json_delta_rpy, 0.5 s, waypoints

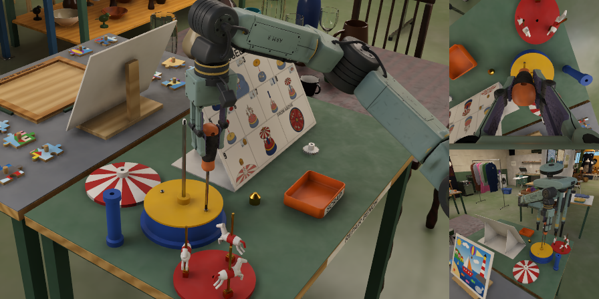R 666 276 226, 0 0 -100, 39 92 0, 31. Base. Camera -20 1034 835, 55 -65 -52, -74 -67 4

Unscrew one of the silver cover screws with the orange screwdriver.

{"arm": {"position": {"x": 2.5, "y": 0.2, "z": 1.1}, "rotation": {"roll": 0.0, "pitch": -0.1, "yaw": 53.6}, "grip": 0.18}}
